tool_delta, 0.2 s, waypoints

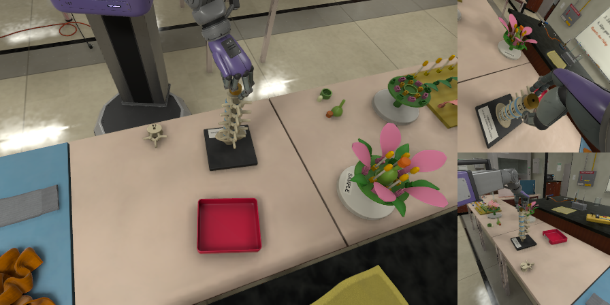R 46 486 488, 0 100 1, 68 1 -73, 45, tips 14 18 122, 23 78 123, 6 77 123, -8 30 72, -18 31 63. Base. Camera 1551, 5 86 51, 100 -6 0

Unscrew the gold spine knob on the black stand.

R500501499499499564499t500500500i500500500m500500500r500501503l500501504 B501500500
